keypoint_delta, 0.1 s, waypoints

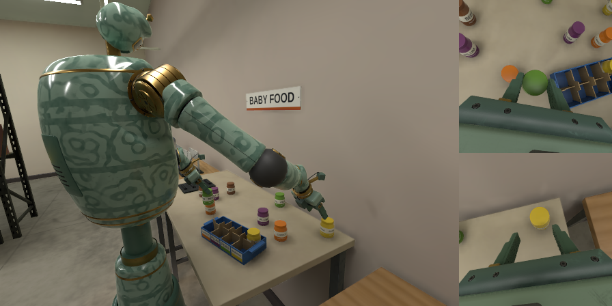R 321 426 780, 50 82 26, 45 1 -89, 64. L -127 379 955, 55 82 16, 29 0 -96, 46. Base. Camera 1388, -1 21 98, 100 5 0

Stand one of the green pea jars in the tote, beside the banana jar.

R545508512507499496501498493 L542500450494499485517499470 B500499500
